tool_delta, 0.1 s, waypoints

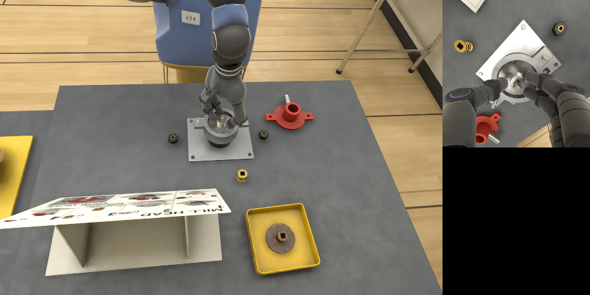R 52 647 482, 1 100 -1, -73 1 68, 27, tips 0 -26 176, 15 24 177, -15 24 178. Base. Camera 763, 6 86 51, 100 -7 0

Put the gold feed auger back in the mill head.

R508464460500500499506t500497500i500504500m500503500 B500500500
